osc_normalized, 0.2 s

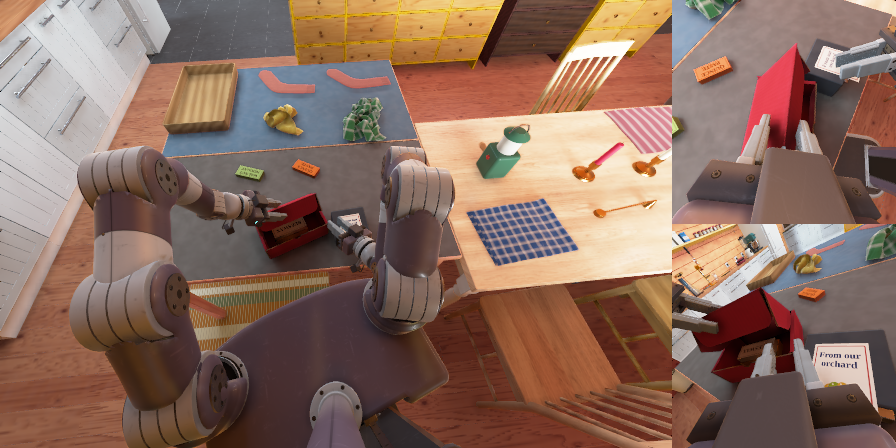R 371 -205 129, 93 24 -27, 16 -95 -28, 28. L 468 -50 174, 12 -67 -73, -99 -2 -14, 39. Base. Camera -6 -37 851, 45 -20 -87, -42 -91 -1

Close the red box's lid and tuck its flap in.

[-0.100, -0.014, -0.005, 0.209, 0.050, -0.031, 0.39, -0.045, -0.004, -0.050, 0.002, -0.131, -0.001, 0.20, 0.000, 0.000, 0.000]
